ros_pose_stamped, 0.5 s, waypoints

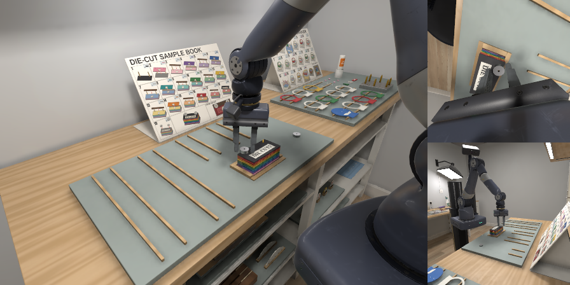R 449 115 78, 0 0 -100, 52 86 0, 32. Base. Camera -64 402 428, 81 -31 -50, -37 -93 -2
pose: {position: {x: 0.4491, y: 0.1145, z: 0.0780}, orientation: {x: 0.269, y: 0.963, z: -0.002, w: 0.000}}
gripper: {position: 0.0319}
base: {forward: 0.0000, left: 0.0000, turn_left: 0.000}

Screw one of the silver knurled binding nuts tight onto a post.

pose: {position: {x: 0.4497, y: 0.1141, z: 0.0783}, orientation: {x: 0.147, y: 0.989, z: -0.002, w: 0.000}}
gripper: {position: 0.0169}
base: {forward: -0.0001, left: 0.0000, turn_left: 0.000}
